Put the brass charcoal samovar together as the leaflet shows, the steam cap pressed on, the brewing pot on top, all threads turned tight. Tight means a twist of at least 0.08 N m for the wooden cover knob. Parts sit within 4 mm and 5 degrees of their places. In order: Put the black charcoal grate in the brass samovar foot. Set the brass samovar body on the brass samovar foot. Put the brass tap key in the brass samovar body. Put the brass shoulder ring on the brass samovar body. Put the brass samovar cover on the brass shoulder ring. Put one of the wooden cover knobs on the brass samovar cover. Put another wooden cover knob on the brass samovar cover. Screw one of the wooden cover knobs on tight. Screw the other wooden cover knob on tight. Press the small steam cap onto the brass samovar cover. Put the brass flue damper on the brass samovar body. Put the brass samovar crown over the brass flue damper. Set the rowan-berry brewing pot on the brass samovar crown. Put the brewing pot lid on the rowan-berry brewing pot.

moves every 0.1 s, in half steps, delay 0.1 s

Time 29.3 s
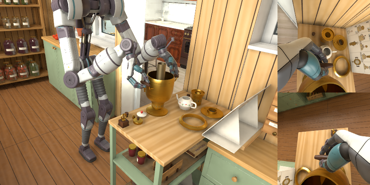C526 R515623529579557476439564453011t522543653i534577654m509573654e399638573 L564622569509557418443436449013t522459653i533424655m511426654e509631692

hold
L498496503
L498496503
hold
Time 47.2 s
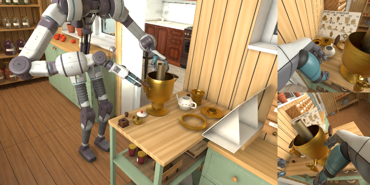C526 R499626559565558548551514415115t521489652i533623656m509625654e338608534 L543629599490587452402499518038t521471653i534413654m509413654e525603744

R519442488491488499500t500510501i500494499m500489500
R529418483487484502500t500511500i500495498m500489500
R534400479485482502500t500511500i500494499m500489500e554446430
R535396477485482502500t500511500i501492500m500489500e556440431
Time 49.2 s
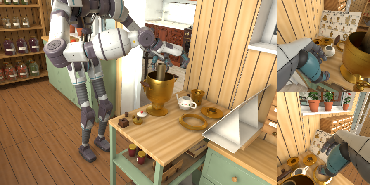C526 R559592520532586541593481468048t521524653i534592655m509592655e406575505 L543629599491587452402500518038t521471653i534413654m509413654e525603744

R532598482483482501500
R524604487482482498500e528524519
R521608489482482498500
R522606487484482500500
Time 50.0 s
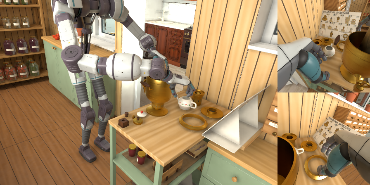C526 R569636514521594527597478500048t521524653i534592655m509592655e421587517 L543629599491587452402500518038t521471653i534413654m509413654e525603744

R521602489484484500500
R519594488486486501500
R515572495487488502500
R509546496490492501500
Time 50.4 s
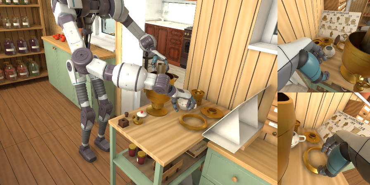C526 R572656512519596520597478514048t521524653i534592655m509592655e431591525 L543629599490587452402499518038t521471653i534413654m509413654e525603744

R505518496
R499506497
hold
hold
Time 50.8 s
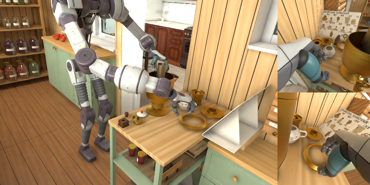C526 R573658511518597518596479515048t521524653i534592655m509592655e433591526 L543629599490587452402500519038t521471653i534413654m509413654e525603744

R501522503t500502500i500498500m500498500
R502542504t500505500i500495500m500495500
R501556505500498500500i500495500m500494500
R500552500t500504500i500495500m500495500
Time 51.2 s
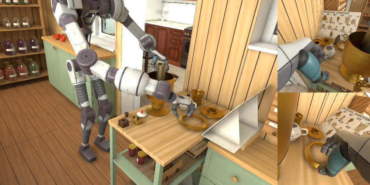C526 R573665512518597518596479516040t521527653i534588655m509588655e435593529 L543629599490587452402499518038t521471653i534413654m509413654e525603744

R500548500t500499500i500499500m500499500
R500540500t500503499i500497499m500498499
R502528501t499500500i500499500m500499500
R500518500t500499500
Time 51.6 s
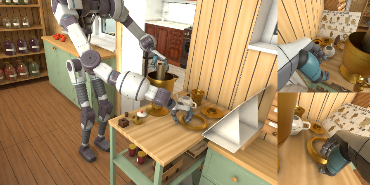C526 R573674512519596519596478516035t521529653i534585654m509585654e439595534 L543629599490587452402500518038t521471653i534413654m509413654e525603744

Rt500504500i500498500m500497500
Rt501510498i499494499m500495498
Rt501513498i499493499m500494498
R500504500t500498501i500502500m500503500
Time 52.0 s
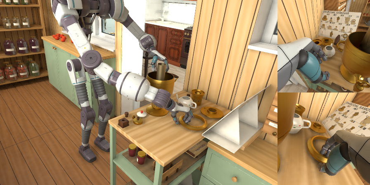C526 R573675512518597518596479516023t522537651i533580654m509581653e439595534 L543629599490587452402499519038t521471653i534413654m509413654e525603744

Rt499494502i501502501m500501502
Rt499496502i501498501m500498502
Rt499501501i500496500m500496500
Rt500503501i500494500m500494500
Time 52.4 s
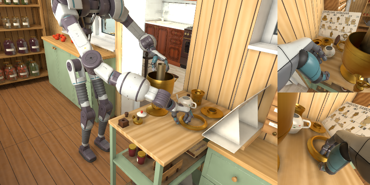C526 R573674512519597518596478516023t521536653i534579655m509580655e440595534 L543629599490587452402500519038t521471653i534413654m509413654e525603744

Rt500504500i500494500m500494500
Rt500505500
Rt500505500i500500499m500501500
Rt500506498i499496498m500496498
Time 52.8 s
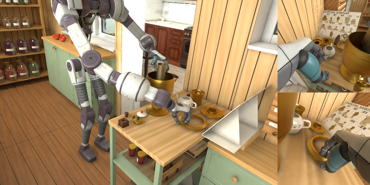C526 R573674512518597518596479516017t522539654i534576655m509577655e439595534 L543629599490587452402499519038t521471653i534413654m509413654e525603744

Rt502519494i498490497m500490496
R502502501t503530488i497483495m499483493
Rt504533486i497482494m499483492
Rt504534486i497482493m498483492
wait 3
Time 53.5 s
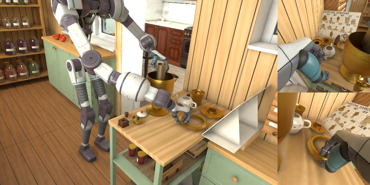C526 R573675512518597518596479516012t521541653i533574654m508574654e440595534 L543629599490587452402500518038t521471653i534413654m509413654e525603744

R500488500
R500472500e484492481
R501446498e475486468
R499424497e469480462
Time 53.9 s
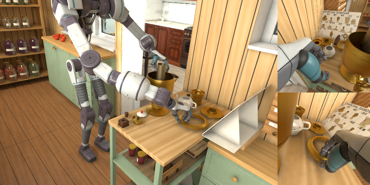C526 R573669512518597518596479516012t521541653i533574654m508574654e437594531 L543629599490587452402499519038t521471653i534413654m509413654e525603744

R498406499e467474459
R500394500501502498500e468466457
R500390500e472462457
R499390502
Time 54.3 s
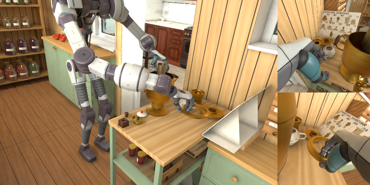C526 R573648511518597517597479515012t521541653i533574654m508574654e431587522 L543629599490587451402500519038t521471653i534413654m509413654e525603744

R499390502
R500388500501502498500
R500388500
R500390500e493452473
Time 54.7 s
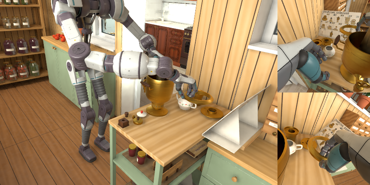C526 R573626511519597517597479514012t521541653i533574654m508574654e427579515 L543629599490587451402499519038t521471653i534413654m509413654e525603744

R500390500e498448473
R498390499500502500500
R494398506
R489402510501502498500
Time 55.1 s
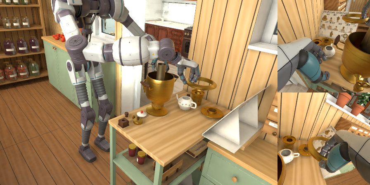C526 R573603512519597517597479513012t521541653i533574654m508574654e427569510 L543629599490587452402499519038t521471653i534413654m509413654e525603744

R477416514501502498500
R463434522e463476475
R450450533e450484474
R437460539501502498500e440492475
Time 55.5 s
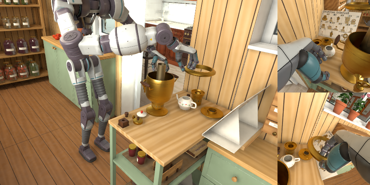C526 R566589516519597516597479512012t521541653i533574654m508574654e420563505 L543629599490587451402499519038t521471653i534413654m509413654e525603744

R424478547e427504477
R414490556e422510478
R410498560502500501500e418512480
R408500559e418510485
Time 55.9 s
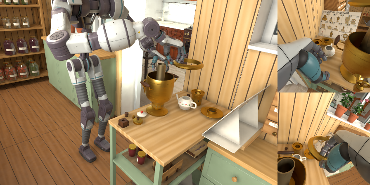C526 R549586527520597516597479510012t521541653i533574654m508574654e404565501 L543629599490587452402499519038t521471653i534413654m509413654e525603744

R408500559502502501500e418506488
R408500559e421504491
R410504560e424506494
R417510555e429506497
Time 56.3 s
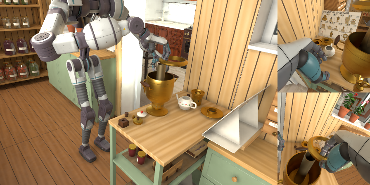C526 R530586539520597515597479509012t521541653i533574654m508574654e387566499 L543629599490587451402499519038t521471653i534413654m509413654e525603744

R436536543502500501500t503533486e440516503
R457558528e453524509
R480582514502502501500e467534512
R495590504e477538514
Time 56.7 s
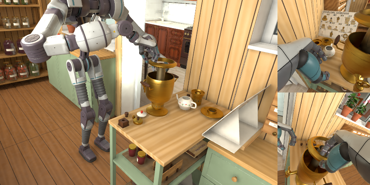C526 R520597546519597516597479508012t521541653i533574654m508574654e378570500 L543629599490587452402499519038t521471653i534413654m509413654e525603744

R500572500501500498500e485532512
R500544500e490520508
R500518500
hold
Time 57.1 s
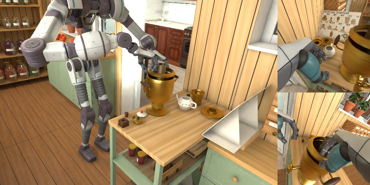C526 R520608546520597516597479508012t521541653i533574654m508574655e376575502 L543629599490587452402499519038t521471653i534413654m509413654e525603744

hold
R500500500
hold
R499506502502500497500
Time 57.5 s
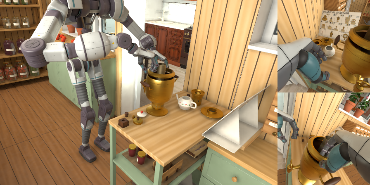C526 R520608546520597516597479508012t521541653i533574654m508574654e376575502 L543629599490587452402499519038t521471653i534413654m509413654e525603744

R499510502505500496500
R499514502
R500514500
R500516500
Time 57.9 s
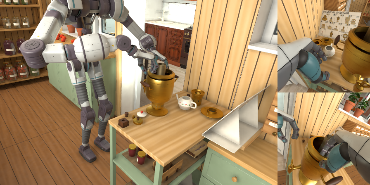C526 R520611547521596518597477507012t521541653i533574654m508574654e375577503 L543629599490587452402500519038t521471653i534413654m509413654e525603744

R500514500
R500508500
hold
R500502500
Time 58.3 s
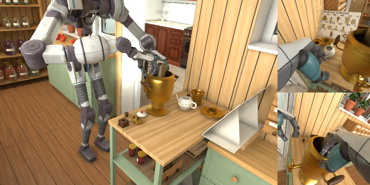C526 R520613547521596518597477507012t521542653i533574654m508574654e374578503 L543629599490587452402500519038t521471653i534413654m509413654e525603744

hold
hold
R500504500t501517494i499491497m500491496 L514502492501502498500t500505500i500496500m500496500
Rt500499500i500499500m500499500 L529504483504504498500t500508500i500492500m500492500
Ri500501500m500501500 L555508468508506498500t500511500i500489500m500489500
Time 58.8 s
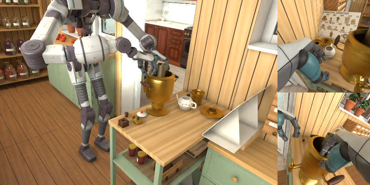C526 R520613547521596518597477507014t521541653i533575655m508575655e374578503 L546630597491588453402500520046t521475653i534409654m509409654e526603742

L575510454509508496500t500511500i500489500m500489500
Rt500500499i500501500m500501500 L590512445509512496500t500512500i500489500m500489500e544492440
Rt500499500 L595512443512512496500t500512500i500489500m500489500e546488437
Rt500496500i500505500m500505500 L599510446512512496500t500512500i500489500m500489500e542490432
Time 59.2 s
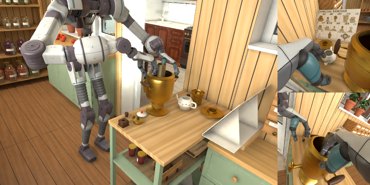C526 R520613547521596518597477507017t521539652i533577655m508576655e374578503 L563633587489591461404501527074t521489653i534395654m509395654e535602730

R500498500t500495500i500505499m500506499 L597514445510510495500t500510500i500490500m500490500e536494430
R498492499t500496500m500504499 L594520445511510493500e534494429
R500480500t501499501i500501500m501501500 L594522445511512493500
R500462500 L592526446511512493500
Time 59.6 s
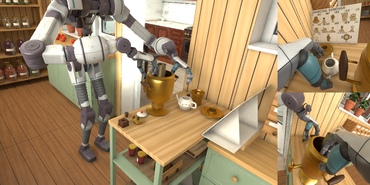C526 R520611547521596518597477507026t521534653i533581654m508581654e374577503 L583637576490595470407501536093t521499653i534385654m509385654e542601715

R500450500 L591534448510510495500
R498442499 L588540448511510493500
R489448498 L588544448511510493500e521488419
R462482489 L586548447511512493500
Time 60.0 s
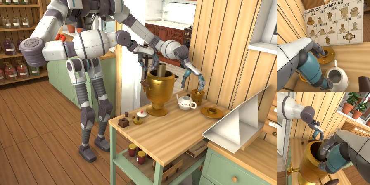C526 R519601547521596518597477507025t522535654i533581655m509581655e375573501 L602645565491597479410501543094t521499653i534385654m509385654e546599698

R435518476e424480498 L587550450511512493500
R416540472 L584550451511510493500
R413542473 L582548450510510492500
R418544473 L580550450511510493500
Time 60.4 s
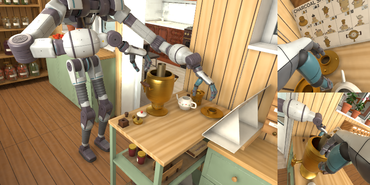C526 R504606542522596518597477507025t522535654i533581655m509581655e357569502 L620655555492599488414500551094t521499653i534385654m509385654e549595677

R427540477 L577550455511510493500
R448528482 L559534465507506493500
R467518489 L537524478503504495500
R484508495 L518512490
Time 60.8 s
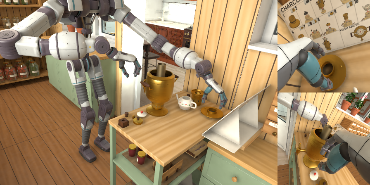C526 R492613538522596518597477507025t522535654i533581655m509581655e344566504 L632663548495600494417499556094t521499653i534385654m509385654e548590659

hold
hold
L500500500501500498500
hold
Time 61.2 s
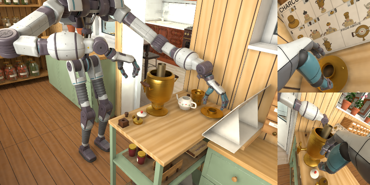C526 R492613538521596518597477507025t522535654i533581655m509581655e343565504 L633664547495600494417499556094t521499653i534385654m509385654e548589657

R500500500 L500504500t500497500i500502500m500502500
L499518502t500493500i500506500m500505500
L501532503m500505500
L500538500t500495500i500506500m500505500
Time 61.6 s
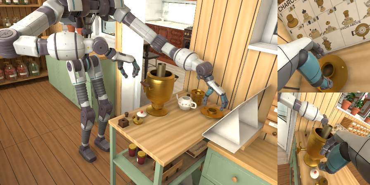C526 R492613538521596518597477507025t522535654i533581655m509581655e343565504 L633667548495600495417499556084t521494653i534390654m509389654e547590656

L501534498501498498500t500496500i500502500m500502500
L500526500t501488500i500506500m500505500
L499516502t500499500i500501500m500501500
L500508500t500503500m500501500
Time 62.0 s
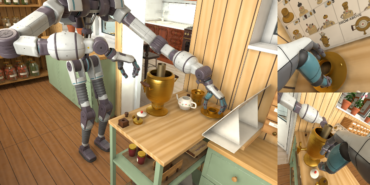C526 R492613538521596518597477507025t522535654i533581655m509581655e343565504 L633672548496600495417500555071t522485653i534395654m509393654e546591654

Li500498500
Lt500503500
hold
Lt500497500i500502500m500501501
Lt500494500i500506500m500505501
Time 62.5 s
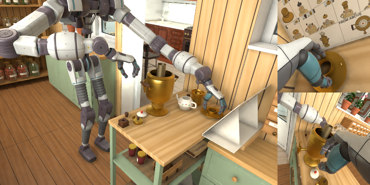C526 R492613538521596518597477507025t522535654i533581655m509581655e343565504 L633672547497600495417500555077t521491653i534393654m509394654e546591653

Lt500491500i500509500m500508500
Lt500489500i500511500m500511500
Lt500489500i500511500m500512500
Lt500502500i500506500m500511500
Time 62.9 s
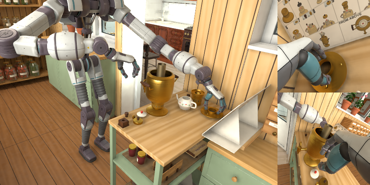C526 R492613538521596518597477507025t522535654i533581655m509581655e343565504 L633672547497600495417500555057t521482653i534405655m509404654e546591653

Lt501490499m500502499
Lt502475495i499509498m500506497
Lt503462491i498514497m500510496
Lt503465492i498515497m500512497
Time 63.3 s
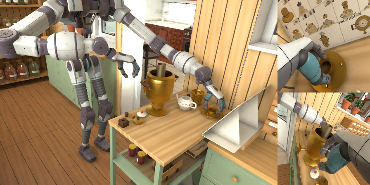C526 R492613538521596518597477507025t522535654i533581655m509581655e343565504 L633673547497600495417500555054t521479653i534405654m509405653e546591653

Lt503464491i498520496m499517496
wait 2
L500488500
L499474502
L493448500e517490529
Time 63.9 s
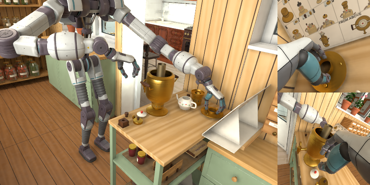C526 R492613538521596518597477507025t522535654i533581655m509581655e343565504 L633672548496600495417500555053t521479653i534406654m508406654e546591655

L484428500e520488540
L467414501e521490550
L452410501499502502500
L443406501
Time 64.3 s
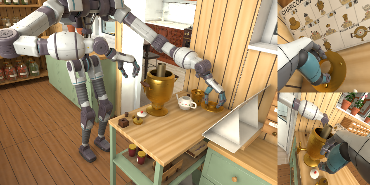C526 R492613538521596518597477507025t522535654i533581655m509581655e343565504 L628657548497600495417500555053t521479653i534406654m508406654e550590665

L444406499
L444404499
L444404499
L442404500e516478519
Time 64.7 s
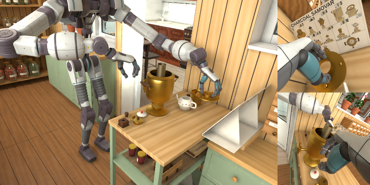C526 R492613538522596518597477507025t522535654i533581655m509581655e343565504 L617637548497600494417501556053t521479653i534406654m508406654e553588673

L443404501e517474515
L444402499502502501500e515474509
L444404499e515476502
L444406499e514476499
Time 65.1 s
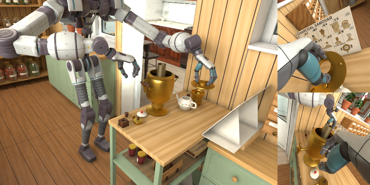C526 R492613538521596518597477507025t522535654i533581655m509581655e343565504 L605618548497600494417501556053t521479653i534406654m508406654e556584676

L444404499e513474494
L440408498e511474490
L434416500e509478489
L428428498e507484488
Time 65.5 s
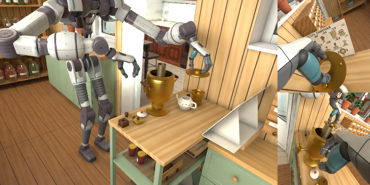C526 R492613538521596518597477507025t522535654i533581655m509581655e343565504 L593599548497600495417500556053t521479653i534406654m508406654e558579675

L423440500
L414456499
L408466498502502501500
L401480498
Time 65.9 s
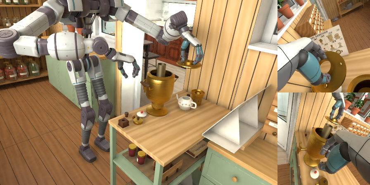C526 R492613538521596518597477507025t522535654i533581655m509581655e343565504 L576588548497600495418500557053t521479653i534406654m508406654e558578672

L395490499
L390498500e487514478
L391500499e487514476
L400502500e486516473
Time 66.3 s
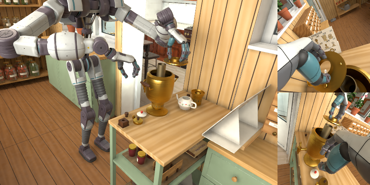C526 R492613538521596518597477507025t522535654i533581655m509581655e343565504 L554587548497600495418500557053t521479653i534406654m508406654e555581668

L413512501e485520474
L446520500
L479522499
L497516498t502464491m501516496
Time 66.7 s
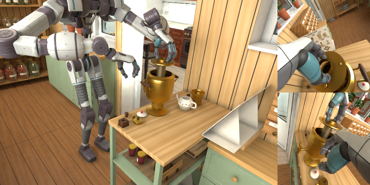C526 R491613538521596518597477507025t522535654i533581655m509581655e343565504 L540589549497600495418500557053t521479653i534406654m508406654e553585665

hold
L500500500
hold
hold
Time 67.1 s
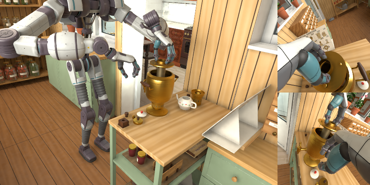C526 R492613538521596518597477507025t522535654i533581655m509581655e343565504 L540591549496600496418500557053t521479653i534406654m509405654e553586665

hold
L500512500
L500526500501500498500
L499538502
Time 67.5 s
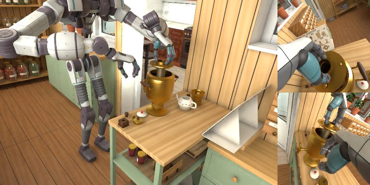C526 R492613538521596518597477507025t522535654i533581655m509581655e343565504 L540594549497600496418500557053t521479653i534406654m509405654e552587666

L500540500501500498500
L500542500
L500540500
L499532502
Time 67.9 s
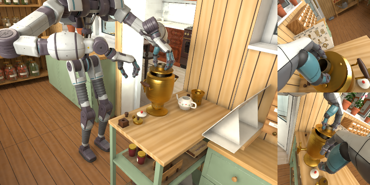C526 R492613538521596518597477507025t522535654i533581655m509581655e343565504 L540603549497600497418500557053t521479653i534406654m509405654e550591668

L499522502e499504509
L500512500
L500506500
L500504500
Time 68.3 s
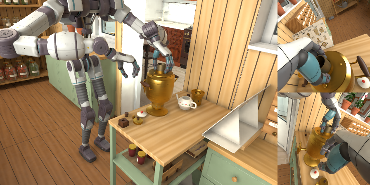C526 R492613538521596518597477507025t522535654i533581655m509581655e343565504 L540606549497600496418500557053t521479653i534406654m509405654e550592670

Lt504464491
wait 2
Lt502481497i499510498m500509498
Lt499500500i500501500m500501500
Lt500501500i500499500m500499500
hold
